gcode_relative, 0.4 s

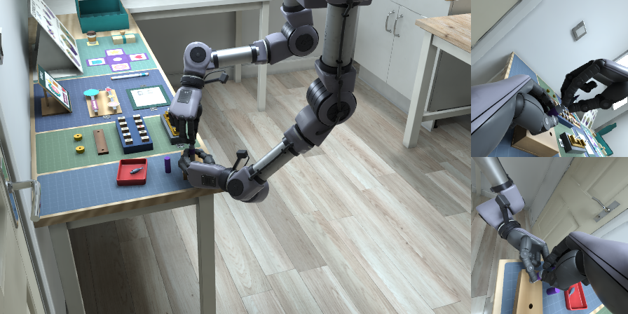R 297 -83 120, -2 0 -100, 49 87 -1, 4, tips 15 38 124, 21 56 125, 5 57 125, -11 40 59, -27 38 54. L 298 -78 75, 14 -99 0, -99 -14 0, 10, tips 15 -34 124, 21 -59 126, 5 -59 125, -12 -43 55, -28 -40 51. Base. Camera 444 1184 854, -18 -83 -53, -98 21 1

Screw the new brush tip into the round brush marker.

T1 G91 G1 X0.6 Y0.8 Z0.8 A0.1 B-0.4 C-28.7 S0.0
T1 M100 (ring) 0.0 0.6 -1.1
T1 M100 (little) -0.1 0.6 -1.0
T2 G91 G1 X0.0 Y0.0 Z0.0 A0.0 B0.0 C0.0 S0.0
